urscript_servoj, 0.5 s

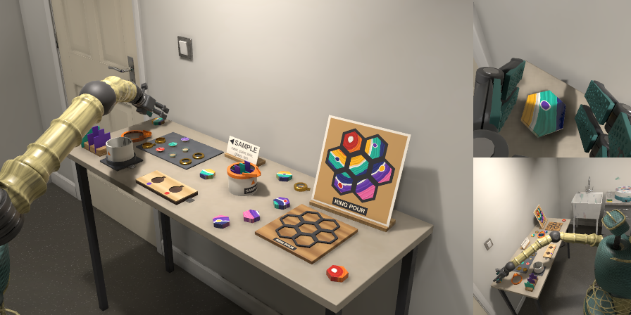R joints 111 -7 38 48 100 33 61, 1127 124 53, 76 5 -65, 7 -100 0, 68. Torso joints 473. Base. Camera -589 -1414 910, 75 49 -43, 54 -84 -2
servoj([1.9349, -0.1274, 0.6550, 0.8412, 1.7507, 0.5828, 1.0688])
rq_move(99)
set_torso([0.473])
set_base([0.000, 0.000, 0.0000])

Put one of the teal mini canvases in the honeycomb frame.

servoj([1.9220, -0.1314, 0.6404, 0.8439, 1.7321, 0.5673, 1.0959])
set_base([0.000, 0.000, 0.0002])
